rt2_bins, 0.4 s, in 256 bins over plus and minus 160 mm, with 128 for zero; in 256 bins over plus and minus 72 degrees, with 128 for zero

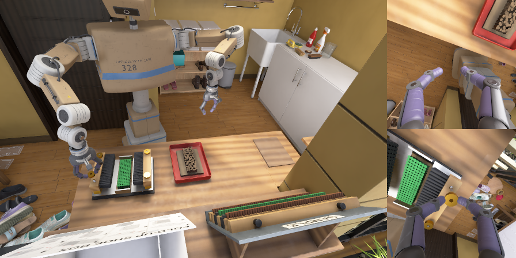R 495 -353 943, 0 0 -100, 20 -98 0, 22, tips 0 -20 145, 0 19 146. L 343 303 986, -1 0 -100, 13 -99 0, 35, tips 0 27 146, 0 -25 146. Base. Camera 1104 -236 1689, -63 38 -68, 44 89 8

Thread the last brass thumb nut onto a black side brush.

0 131 129 127 128 128 133 240 128 128 128 128 128 128 128 128 128 128 128 128 183 128 128 128 128 128 128 128 128 128
